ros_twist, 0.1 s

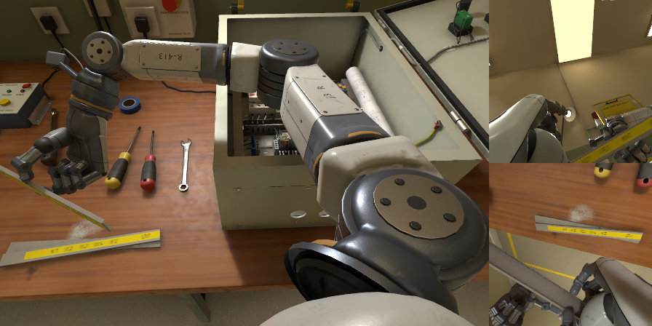R 452 3 961, -24 97 -1, -1 -1 -100, 11, tips 17 28 107, 18 64 108, 6 45 63, -10 43 56, -22 42 51. L 461 100 967, 22 -97 0, -1 0 -100, 71, tips 15 12 123, 15 -105 124, 6 -43 74, -10 -40 67, -22 -39 61. Camera 91 -55 1281, 42 -45 -79, -74 -68 0

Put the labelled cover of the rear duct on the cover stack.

right_twist: {linear: {x: 0.000, y: 0.000, z: 0.000}, angular: {x: 0.00, y: 0.00, z: 0.00}}
right_gripper: {position: 0.000}
right_thumb: {thumb_x: 0.000, thumb_y: 0.000, thumb_z: 0.000}
right_index: {index_x: 0.000, index_y: 0.000, index_z: 0.000}
right_middle: {middle_x: 0.000, middle_y: 0.000, middle_z: 0.000}
right_ring: {ring_x: 0.000, ring_y: 0.000, ring_z: 0.000}
right_little: {little_x: 0.000, little_y: 0.000, little_z: 0.000}
left_twist: {linear: {x: 0.006, y: -0.021, z: 0.000}, angular: {x: 0.00, y: 0.00, z: 0.00}}
left_gripper: {position: 0.054}
left_thumb: {thumb_x: 0.000, thumb_y: -0.024, thumb_z: -0.001}
left_index: {index_x: 0.000, index_y: 0.027, index_z: -0.005}
left_middle: {middle_x: 0.000, middle_y: 0.000, middle_z: 0.000}
left_ring: {ring_x: 0.000, ring_y: 0.000, ring_z: 0.000}
left_little: {little_x: 0.000, little_y: 0.000, little_z: 0.000}
